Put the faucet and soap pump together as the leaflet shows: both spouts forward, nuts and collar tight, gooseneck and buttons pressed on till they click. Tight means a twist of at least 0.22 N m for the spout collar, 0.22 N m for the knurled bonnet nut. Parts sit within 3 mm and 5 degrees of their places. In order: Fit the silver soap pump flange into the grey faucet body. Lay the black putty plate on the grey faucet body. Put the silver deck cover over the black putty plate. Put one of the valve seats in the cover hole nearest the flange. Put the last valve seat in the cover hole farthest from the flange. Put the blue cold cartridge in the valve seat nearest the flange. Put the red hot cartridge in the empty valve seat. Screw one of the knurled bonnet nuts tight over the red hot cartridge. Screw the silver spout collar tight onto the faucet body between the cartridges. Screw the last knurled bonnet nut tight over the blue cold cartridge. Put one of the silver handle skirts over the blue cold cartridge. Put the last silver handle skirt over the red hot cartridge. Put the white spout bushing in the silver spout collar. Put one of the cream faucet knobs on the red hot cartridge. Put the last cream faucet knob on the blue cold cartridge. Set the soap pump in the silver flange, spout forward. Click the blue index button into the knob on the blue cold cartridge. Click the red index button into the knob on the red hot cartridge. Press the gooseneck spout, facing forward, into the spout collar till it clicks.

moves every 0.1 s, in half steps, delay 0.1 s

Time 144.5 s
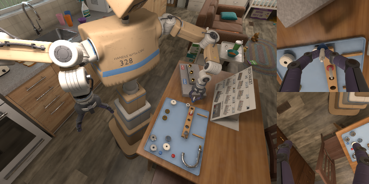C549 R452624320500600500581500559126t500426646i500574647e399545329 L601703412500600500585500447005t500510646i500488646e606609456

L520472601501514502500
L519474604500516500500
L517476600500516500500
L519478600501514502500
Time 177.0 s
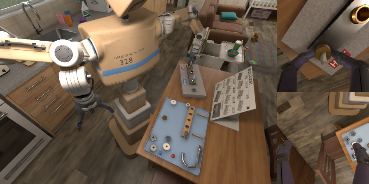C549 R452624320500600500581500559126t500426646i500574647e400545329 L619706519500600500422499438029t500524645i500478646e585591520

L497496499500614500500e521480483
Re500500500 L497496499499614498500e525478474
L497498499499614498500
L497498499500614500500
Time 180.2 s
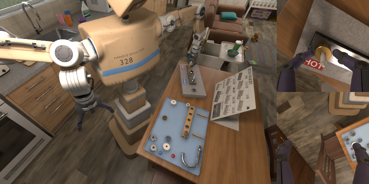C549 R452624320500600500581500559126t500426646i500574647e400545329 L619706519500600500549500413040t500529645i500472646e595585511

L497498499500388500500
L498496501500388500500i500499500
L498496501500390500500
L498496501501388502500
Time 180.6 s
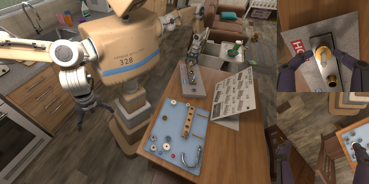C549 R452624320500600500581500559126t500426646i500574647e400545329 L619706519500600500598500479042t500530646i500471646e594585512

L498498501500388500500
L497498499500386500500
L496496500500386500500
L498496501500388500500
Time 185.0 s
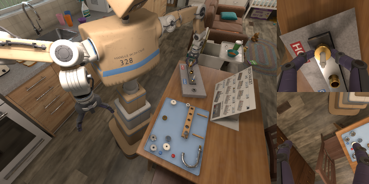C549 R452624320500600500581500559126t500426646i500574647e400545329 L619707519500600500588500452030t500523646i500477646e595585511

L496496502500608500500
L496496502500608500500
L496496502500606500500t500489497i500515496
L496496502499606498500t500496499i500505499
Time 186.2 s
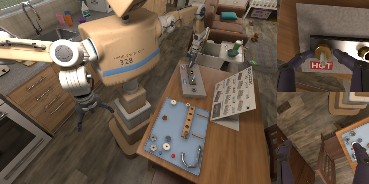C549 R452624320500600500581500559126t500426646i500574647e400545329 L619707519500600500511500401043t500530646i500470647e595585510

L497496499500386500500
L500496500500390500500e495502509
L498496501500388500500
L497496499500388500500
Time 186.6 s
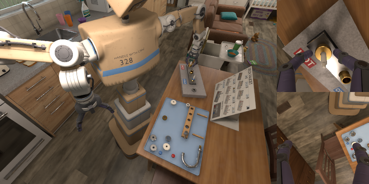C549 R452624320500600500581500559126t500426646i500574647e400545329 L619707519500600500582500443043t500530646i500470647e594585511

L496498502501388502500
L498498501500386500500
L497496499500388500500
L497496499500386500500
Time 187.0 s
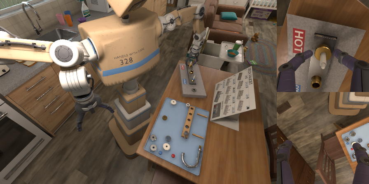C549 R452624320500600500581500559126t500426646i500574647e400545329 L619707519500600500597500524043t500530646i500470647e594585512

L498496501500386500500
L498498501500386500500
L496498502500386500500
L497496499500386500500
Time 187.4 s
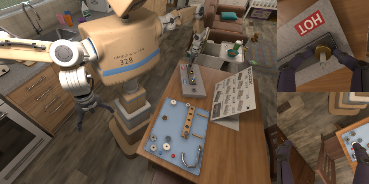C549 R452624320500600500581500559126t500426646i500574647e400544329 L619707519500600500545500589043t500530646i500470647e594586512

L498496501500388500500e495502509
L498496501500386500500
L496496502500388500500
L496498500500386500500
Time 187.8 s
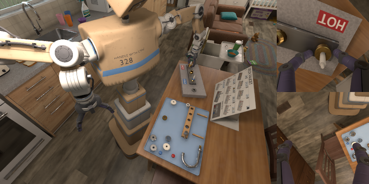C549 R452624320500600500581500559126t500426646i500574647e400545329 L619707519500600500462500593043t500530646i500470647e593586513

L497498499500388500500
L498496501500386500500
L498496501499388498500t500495500i500506500e494504510
L498498501499386498500
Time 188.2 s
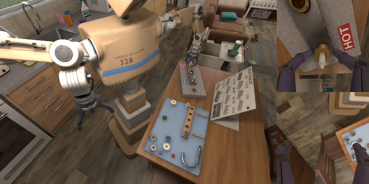C549 R452624320500600500581500559126t500426646i500574647e400545329 L619707519500600500405500532043t500530646i500470647e592586514

L498496501500398500500t500495500
L498496501500436500500t500499500i500502500
L496498502500476500500t500493498i500512497
L497498499t500484494i500524490
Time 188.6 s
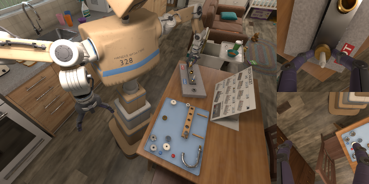C549 R452624320500600500581500559126t500426646i500574647e400545329 L619707519500600500407500463034t500525646i500475647e591587515

L497496499t500478491i500533485
Lt500481492i500529487
L497496499500508500500t500481493i500529488
L497496499500548500500i500528488
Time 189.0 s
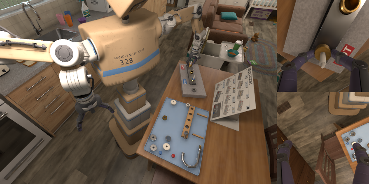C549 R453624320500600500581500559126t500426646i500574647e400545329 L619707519500600500407500462029t500523645i500477646e591587515

L497494499500590500500
L497496499500608500500
L497496499500610500500
L497494499500612500500t500482494i500527489
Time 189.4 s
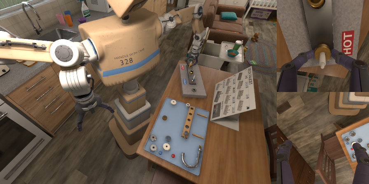C549 R453624320500600500581500559126t500426646i500574647e400545329 L619707519500600500404500527029t500523645i500477646e592587514

L497496499498612501500
L497496499498612501500
L497496499500612500500t500483494i500526490
L496496497500614500500i500525490
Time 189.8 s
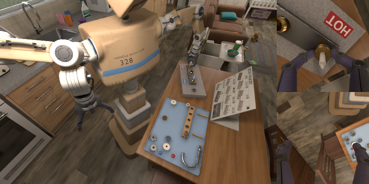C549 R452624320500600500581500559126t500426646i500574647e400545329 L619707519500600500457500590029t500523646i500477646e593586513

L495496498500612500500t500484494
L496496500500614500500i500524491e501500502
L496496500500612500500i500523491
L496496500500612500500
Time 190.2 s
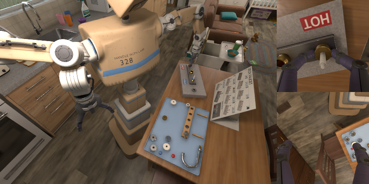C549 R453624320500600500581500559126t500426646i500574647e400545329 L619707519499600500540500592029t500523646i500478646e593586512

L496496500500614500500t500485495
L496496500500612500500i500522492
L496496500500612500500
L494496501500612500500
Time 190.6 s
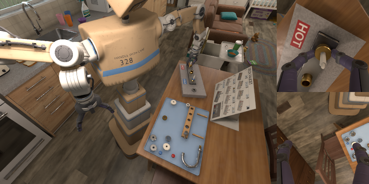C549 R452624320500600500581500559126t500426646i500574647e400545329 L619707519500600500596500529029t500524646i500478646e594586512

L495496503500612500500
L496496502500610500500
L496496502500614500500
L496496502500614500500
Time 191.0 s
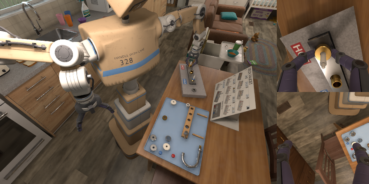C549 R452624320500600500581500559126t500426646i500574647e400545329 L619707519500600501586500448029t500524646i500478646e595585511

L496496502500614500500
L496496502500614500500e499500503
L496496502500612500500t500489497i500516495
L498496501500614500500t500496499i500506499
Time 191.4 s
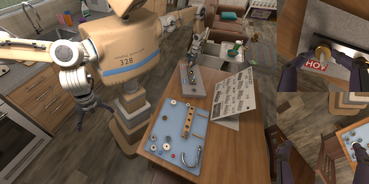C549 R453624320500600500581500559126t500426646i500574647e400545329 L619707519500600500516500401029t500524646i500477646e595585510

L498496501500604500500t500501500i500499500
L498496501500568500500t500503500i500497500
L498496501500520500500t500505500i500496500
L498496501500460500500t500505500i500495500
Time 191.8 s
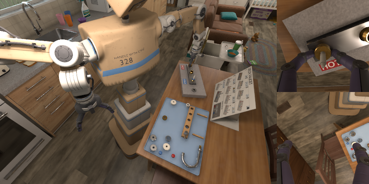C549 R452624320500600500581500559126t500426646i500574647e400545329 L619707519500600500456500410035t500526646i500475647e595585510

L497496499500412500500
L497498499500390500500t500501500
L498498501500388500500
L498496501500388500500
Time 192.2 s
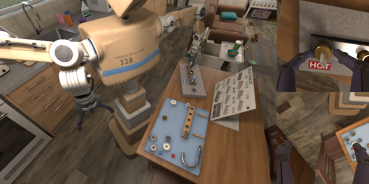C549 R452624320500600500581500559126t500426646i500574647e400545329 L619707519500600500519500402043t500530646i500471647e595585510

L497496499502386499500
L497496499502388499500
L498496501499390498500
L498496501500390500500e495502509
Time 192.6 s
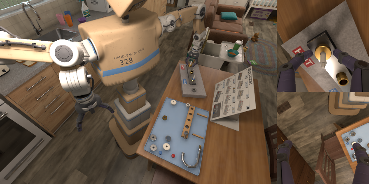C549 R452624320500600500581500559126t500426646i500574647e400545329 L619707519500600500587500451043t500530646i500470647e595585511

L498496501500390500500
L497498499500388500500
L496498502500390500500
L498496501500388500500
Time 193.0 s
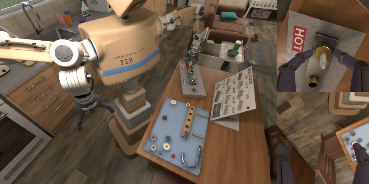C549 R452624320500600500581500559126t500426646i500574647e400545329 L619707519500600500595500532043t500530646i500470647e594586512

L498496501500388500500
L497496499500388500500
L496496500500390500500
L498498501500388500500
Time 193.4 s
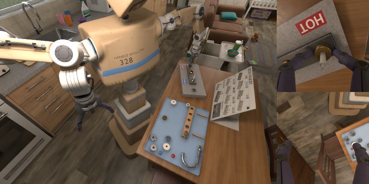C549 R452624320500600500581500559126t500426646i500574647e400545329 L619707519500600500539500592043t500530646i500470647e594586512

L498498501500388500500
L497496499500386500500e495502509
L498496501500388500500t500494500i500507500
L498498501500390500500t500497500i500505499
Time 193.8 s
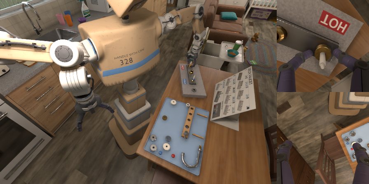C549 R452624320500600500581500559126t500426646i500574647e400545329 L619707519500600500455500589043t500530646i500470647e593586513

L496498500500398500500t500488497i500518495
L496496500500436500500t500495500i500505500
L498496501500476500500t500500501i500501500
Lt500490497i500517495
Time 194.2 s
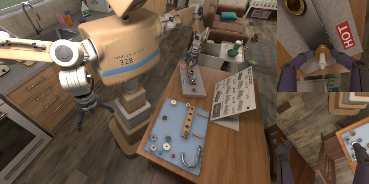C549 R453624320500600500581500559126t500426646i500574647e400545329 L619707519499600500413500549032t500524646i500475647e592586514

Lt500478491i500533485
L496498502499508498500t500472486i500541478
L496496502500544500500t500473487
L498496501500582500500t500472487i500541478
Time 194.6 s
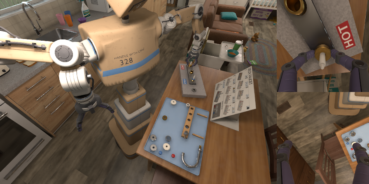C549 R452624320500600500581500559126t500426646i500574647e400545329 L619707519500600500416500554029t500523645i500477646e592586514

L497496499500598500500t500473488
L497496499500602500500
L497496499500604500500
L497496499500606500500
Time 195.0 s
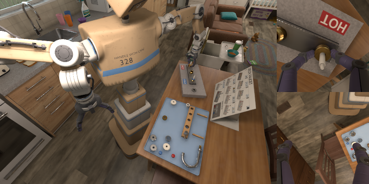C549 R452624320500600500581500559126t500426646i500574647e400545329 L619707519499600500474500597028t500522645i500477646e593586513

L497496499500606500500
L497496499500604500500
L497496499500606500500
L497496499500600500500
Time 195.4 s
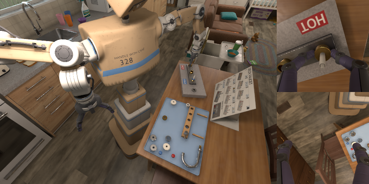C549 R453624320500600500581500559126t500426646i500574647e400545329 L619707519499600500552500586028t500523645i500477646e594586512

L496496500500574500500e498500505
L496496500499552498500
L496496500499540498500
L496496500500538500500
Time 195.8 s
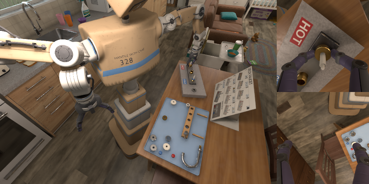C549 R452624320500600500581500559126t500426646i500574647e400545329 L619707519500600500588500548028t500523645i500478646e594586512

L496496500500536500500
L496496500500536500500
L496496500500536500500
L496496500500536500500
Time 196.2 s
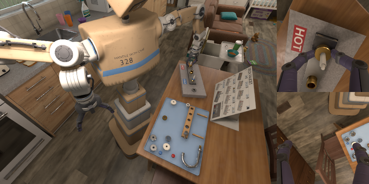C549 R453624320500600500581500559126t500426646i500574647e400545329 L619707519500600500598500522028t500523645i500478646e594586512

L496496500500538500500
L496496500500538500500
L496496500500536500500
L496496500500538500500
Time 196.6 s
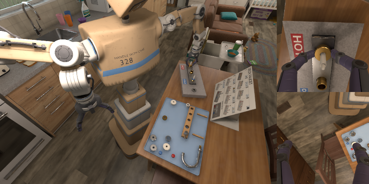C549 R452624320500600500581500559126t500426646i500574647e400545329 L619707519500600500600500494028t500523645i500478646e594586511

L496496500500538500500
L496496500500536500500
L496496500500536500500
L496496500500536500500
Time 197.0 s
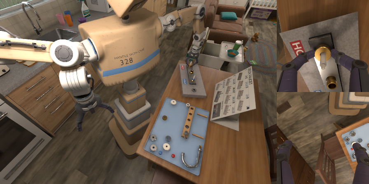C549 R452624320500600500581500559126t500426646i500574647e400545329 L619707519500600500594500466028t500523645i500478646e594586511

L496494500500528500500
L496494500500520500500
L498496501500496500500
hold
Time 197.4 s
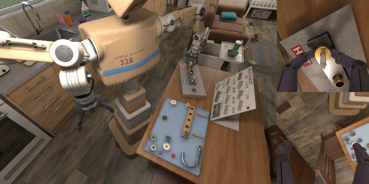C549 R453624320500600500581500559126t500426646i500574647e400545329 L619707519500600500587500451028t500523645i500478646e595585511

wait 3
Lt500480492i500530487
Lt500494498i500509497
Lt500501500i500499500
Lt500503500i500497500
Lt500505500i500495500
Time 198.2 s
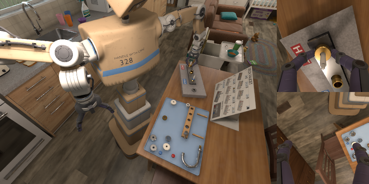C549 R452624320500600500581500559126t500426646i500574647e400545329 L619707519500600500589500455031t500524645i500476646e595586511

Lt500506500i500494500
hold
Li500498500
L496490500
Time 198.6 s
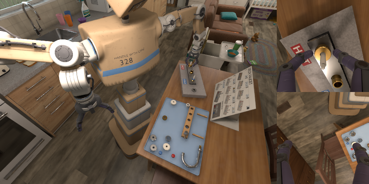C549 R452624320500600500581500559126t500426646i500574647e400545329 L619707519500600500589500455043t500530645i500471646e595586511

L496462500
L498440501
L497456499
L497484499
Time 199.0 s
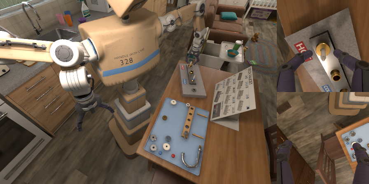C549 R453624320500600500581500559126t500426646i500574647e400545329 L619700519500600501589500455044t500531645i500470646e592579513

hold
hold
B501499500
B505491500
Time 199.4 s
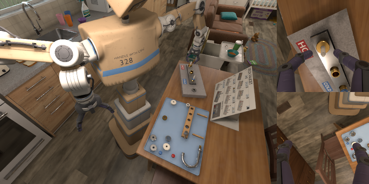C549 R453624320500600500581500559126t500426646i500574647e400545329 L619699519500600500589500455044t500531645i500470646e592578513

B512478499
B519466498
B524457498
B524457498
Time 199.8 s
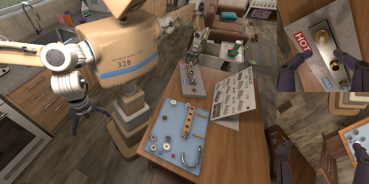C549 R448624312500600499581501559126t500426646i500574647e394545320 L615699510500600500589500454044t500531645i500470646e588577504

B521461498
B516471498
B509484499
hold
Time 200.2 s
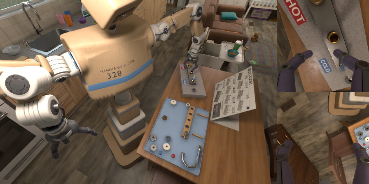C549 R438625293500600500582500558126t500426646i500574647e386545304 L607698491500600501589500454044t500531645i500470646e580578486

hold
hold
hold
hold
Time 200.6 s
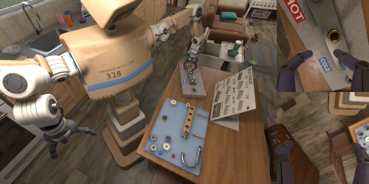C549 R439624293500600500581500558126t500426646i500574647e386545303 L607699491500600500589500454044t500531645i500470646e580578485

hold
hold
hold
hold
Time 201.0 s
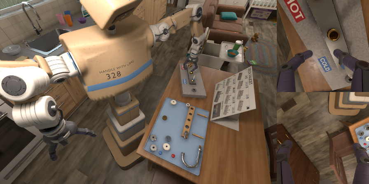C549 R438624292500600500582500558126t500426646i500574647e386545303 L607699490500600500589500454044t500531645i500470646e580578485

L494476483
L490454461500498500500t500503500i500496500
L480456427500494500500
L474470395500492500500i500497500
